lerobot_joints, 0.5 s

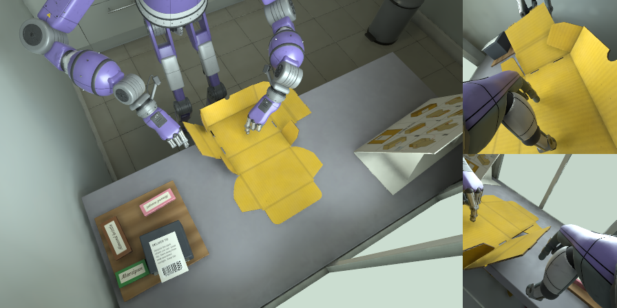R joints 28 63 -31 116 38 -37 34, 463 -237 84, 16 18 -97, 95 24 20, 32, tips 15 14 124, 15 79 126, 6 43 74, -10 40 66. L joints 54 19 -39 80 60 -69 -45, 504 37 25, 0 0 -100, -29 96 0, 47, tips 15 -4 125, 15 -88 126, 6 -44 75, -10 -40 66. Torso joints 478. Base. Camera 920 -320 935, -35 22 -91, 48 88 3
{"right_j1.pos": 27.9, "right_j2.pos": 62.7, "right_j3.pos": -31.0, "right_j4.pos": 115.6, "right_j5.pos": 37.8, "right_j6.pos": -37.1, "right_j7.pos": 34.2, "right_grip.pos": 33, "right_thumb_x.pos": 15.1, "right_thumb_y.pos": 14.3, "right_thumb_z.pos": 124.3, "right_index_x.pos": 15.2, "right_index_y.pos": 79.0, "right_index_z.pos": 125.6, "right_middle_x.pos": 6.5, "right_middle_y.pos": 43.3, "right_middle_z.pos": 74.4, "right_ring_x.pos": -9.9, "right_ring_y.pos": 40.3, "right_ring_z.pos": 66.1, "left_j1.pos": 53.7, "left_j2.pos": 19.3, "left_j3.pos": -38.6, "left_j4.pos": 79.5, "left_j5.pos": 59.6, "left_j6.pos": -69.3, "left_j7.pos": -44.7, "left_grip.pos": 49, "left_thumb_x.pos": 14.8, "left_thumb_y.pos": -4.2, "left_thumb_z.pos": 124.8, "left_index_x.pos": 15.2, "left_index_y.pos": -88.4, "left_index_z.pos": 126.0, "left_middle_x.pos": 6.2, "left_middle_y.pos": -43.5, "left_middle_z.pos": 74.7, "left_ring_x.pos": -9.9, "left_ring_y.pos": -40.2, "left_ring_z.pos": 66.2, "t1.pos": 478.4, "forward.pos": 0.0, "left.pos": 0.0, "turn_left.pos": 0.0}

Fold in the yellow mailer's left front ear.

{"right_j1.pos": 50.4, "right_j2.pos": 63.2, "right_j3.pos": -38.5, "right_j4.pos": 111.2, "right_j5.pos": 63.9, "right_j6.pos": -47.6, "right_j7.pos": 6.5, "right_grip.pos": 74, "right_thumb_x.pos": 15.1, "right_thumb_y.pos": -11.9, "right_thumb_z.pos": 123.5, "right_index_x.pos": 15.1, "right_index_y.pos": 105.8, "right_index_z.pos": 123.8, "right_middle_x.pos": 6.4, "right_middle_y.pos": 43.3, "right_middle_z.pos": 74.5, "right_ring_x.pos": -9.9, "right_ring_y.pos": 40.3, "right_ring_z.pos": 66.7, "left_j1.pos": 50.9, "left_j2.pos": 30.5, "left_j3.pos": -32.2, "left_j4.pos": 97.7, "left_j5.pos": 64.3, "left_j6.pos": -76.8, "left_j7.pos": -36.1, "left_grip.pos": 24, "left_thumb_x.pos": 14.7, "left_thumb_y.pos": -20.7, "left_thumb_z.pos": 124.8, "left_index_x.pos": 15.1, "left_index_y.pos": -73.0, "left_index_z.pos": 125.5, "left_middle_x.pos": 6.2, "left_middle_y.pos": -43.5, "left_middle_z.pos": 74.8, "left_ring_x.pos": -9.9, "left_ring_y.pos": -40.5, "left_ring_z.pos": 65.7, "t1.pos": 478.9, "forward.pos": 0.0, "left.pos": -0.1, "turn_left.pos": 0.0}
